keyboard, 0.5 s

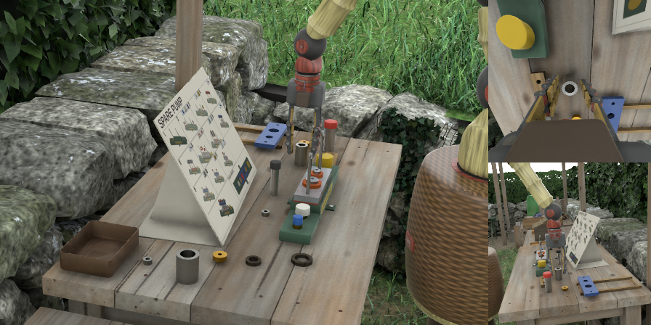R 187 756 1983, 0 100 1, -97 0 26, 46. Base. Camera 804, 2 38 93, 100 -5 0

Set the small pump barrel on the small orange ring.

> x46
